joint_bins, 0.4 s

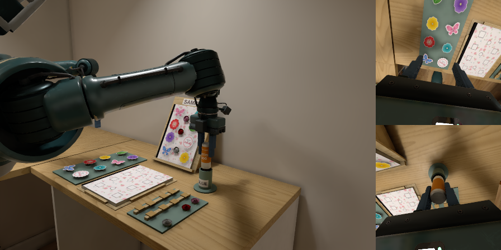R joints 105 32 -116 72 -72 77 -144, 568 -227 126, 1 0 -100, -1 -100 0, 30. L joints 100 51 -90 112 -82 94 -119, 419 205 182, 0 0 -100, -1 -100 0, 72. Torso joints 361. Base. Camera -149 -717 419, 76 61 -23, 63 -78 2

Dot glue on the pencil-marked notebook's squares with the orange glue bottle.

142 119 137 145 133 138 155 59 128 128 128 128 128 128 128 167 128 128 128 128
